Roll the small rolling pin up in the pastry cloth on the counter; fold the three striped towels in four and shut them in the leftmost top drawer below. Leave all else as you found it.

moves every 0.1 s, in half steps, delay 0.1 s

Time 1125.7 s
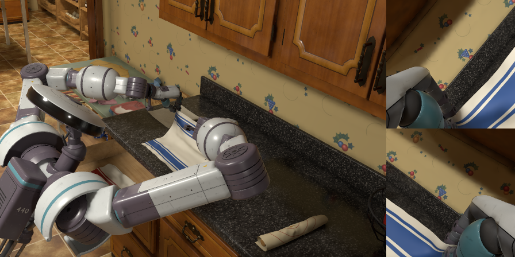C529 R550727634527590534558457569000t523550654i531563655m508560654e539659487 L495725710528585544417545466000t520452653i530437655m506441653e345695701

hold
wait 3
R510508503498498499500 L505508504
R521518508 L508518506500498500500
R524524511500496500500 L510524507499496502500
R518524509500494500500 L508522506500496500500
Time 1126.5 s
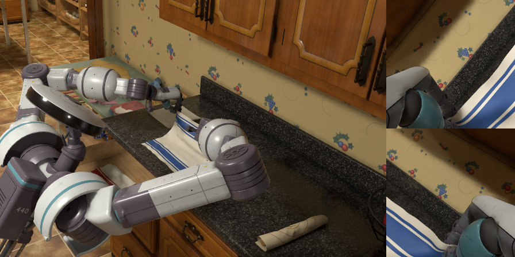C529 R553729635528590533557457570000t523550654i531563655m508560654e540660488 L496727710527585544417544465000t520452653i530437655m506441653e346695702

R513520502500494500500 L503520502
R504516498 L497518498500498500500
R489512492501498498500e508518489 L487514490
R476510485 L478510483
R468510476 L468510476498500499500
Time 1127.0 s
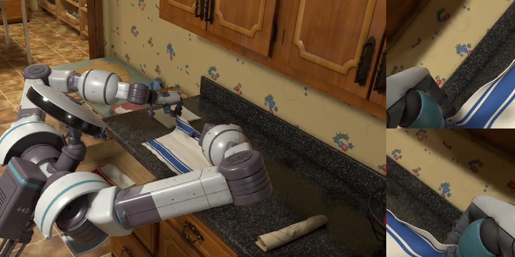C529 R554733636526590535554456572000t523550654i531563655m508560654e542664487 L496731710526585545418544464000t520452653i530437655m506441653e347696702

R461510471 L460510473
R461512471 L460510473498502499500
R465514474 L463512475
R466518475500500500500 L466518475498502499500
R468520476 L468520476497502498500e466524492
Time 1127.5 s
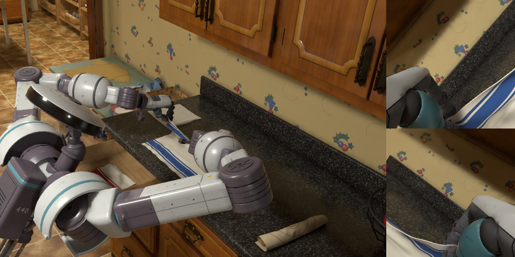C529 R544736628527590535554456572000t523550654i531563655m508560654e542666482 L486734703528585544418545464000t520452653i530437655m506441653e338699700

R468522476 L467522478497504498500
R468522479500500500500 L468522479
R468522479501500498500 L468524479497504498500
R471522479 L471524479497504498500
R473522480 L470526480497504498500
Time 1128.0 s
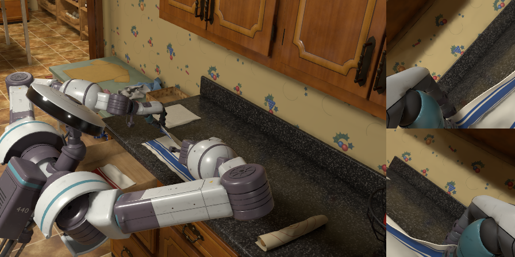C529 R536742622528589536553454571000t523550654i531563655m508560654e543669479 L478740697531586541418546465000t520452653i530437655m506441653e329704698

R474524481501500498500 L471526481495504496500
R474524481 L475526484495504496500
R478524483 L476526485495504496500
R479524485500500500500 L479526485494506498500
R481524486 L478526489494506498500
